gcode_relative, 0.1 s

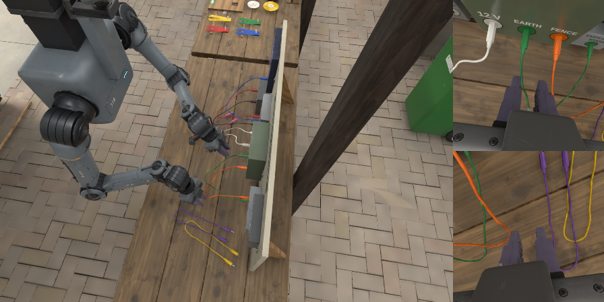R 418 -272 132, 36 -7 -93, -22 -97 -2, 21. L 493 -61 209, 50 0 -87, 0 -100 0, 21. Base. Camera 580 -614 1242, -7 47 -88, 99 15 0

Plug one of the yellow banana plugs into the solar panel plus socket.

T1 G91 G1 X-18.5 Y-4.9 Z-13.8 A0.2 B1.5 C-2.3 S21.3
